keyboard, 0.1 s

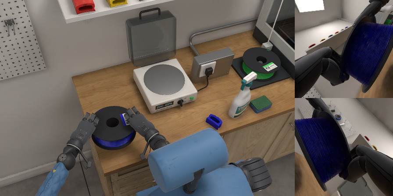R -57 1115 814, -34 43 84, -58 -80 17, 6, tips 16 31 123, 24 56 124, 6 52 123, -13 52 121. L -216 1113 782, 7 46 89, -49 79 -37, 8, tips 16 -29 123, 24 -54 123, 6 -53 123, -13 -52 121. Camera 1247, 1 77 63, 100 -2 0

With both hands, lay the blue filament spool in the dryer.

R> d6 r12 w7 x6 L> d5 r11 w8 i1 x8
